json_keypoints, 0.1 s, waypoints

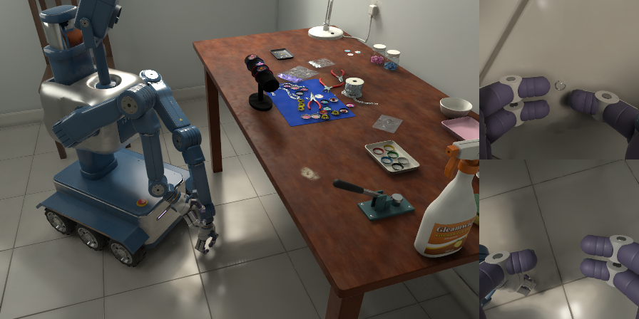R 551 -101 323, 57 33 -75, 50 -87 0, 37, tips 0 -28 130, 12 26 131, -12 26 131. L 472 12 2, 0 -3 -100, 17 98 -3, 15, tips 0 17 129, 12 -16 130, -12 -16 130. Camera 1230 -1018 1411, -40 71 -58, 88 48 -2
{"right": {"points": [482.6, -141.0, 412.9, 537.2, -76.8, 322.8, 565.5, -126.0, 322.8], "thumb": [0.0, -27.8, 129.9], "index": [11.5, 26.0, 131.1], "middle": [-11.5, 26.0, 131.1]}, "left": {"points": [472.3, 15.6, 121.8, 475.0, 29.5, 1.3, 468.9, -5.3, 2.4], "thumb": [0.0, 16.8, 129.4], "index": [11.5, -15.7, 130.4], "middle": [-11.5, -15.7, 130.4]}}

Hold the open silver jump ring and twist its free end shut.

{"right": {"points": [481.6, -141.1, 412.1, 537.3, -76.7, 323.0, 565.7, -125.6, 323.4], "thumb": [0.0, -27.9, 129.9], "index": [11.5, 26.1, 131.0], "middle": [-11.5, 26.1, 131.0]}, "left": {"points": [472.0, 17.6, 120.4, 474.4, 30.1, -0.3, 468.2, -5.0, 1.3], "thumb": [0.0, 17.1, 129.3], "index": [11.5, -15.3, 130.1], "middle": [-11.5, -15.2, 130.0]}}
